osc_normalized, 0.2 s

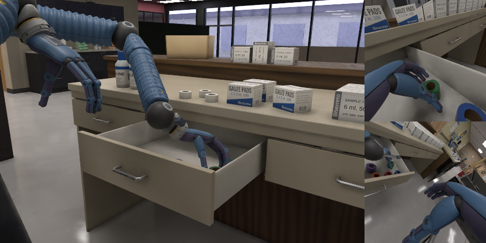R 535 33 291, 0 0 -100, 100 0 0, 116, tips 15 -27 139, 23 111 142, 6 111 142, -11 112 137. L 812 322 46, 46 -28 -84, -63 -77 -9, 75, tips 15 4 143, 23 -87 143, 6 -86 143, -10 -83 139. Camera 972 -522 432, -29 92 -26, 95 30 0

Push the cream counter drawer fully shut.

[0.000, 0.000, 0.000, 0.000, 0.000, 0.000, -1.00, 0.000, 0.000, 0.000, 0.000, 0.000, 0.000, 0.000, 0.000, 0.000, 0.000, 0.000, 0.000, -0.013, -0.005, 0.231, 0.025, 0.010, -0.014, -0.46, 0.000, 0.000, 0.000, 0.000, 0.000, 0.000, 0.000, 0.000, 0.000, 0.000, -0.042, -0.006]
